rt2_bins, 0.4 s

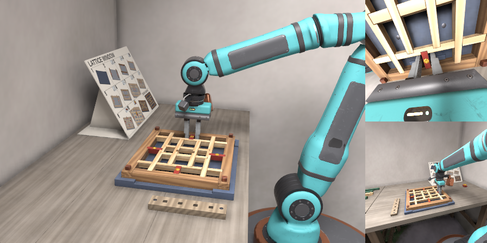R 428 -10 834, 0 0 -100, 99 -11 0, 23. Camera 398 1089 1264, 5 -95 -32, -100 -7 4

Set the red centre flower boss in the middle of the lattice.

0 128 128 129 128 128 128 202
